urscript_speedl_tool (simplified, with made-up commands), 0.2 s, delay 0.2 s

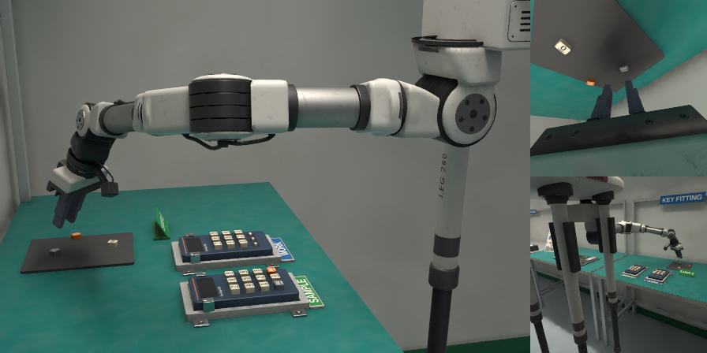R -393 427 1222, -41 89 20, -44 0 -90, 24. Base. Camera 508, 0 27 96, 100 0 0

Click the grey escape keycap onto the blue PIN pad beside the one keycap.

speedl(in_tool([0.009, 0.006, 0.051, -0.01, 0.00, -0.04]), a=5)
rq_move(198)
set_base([0.000, 0.000, 0.00])
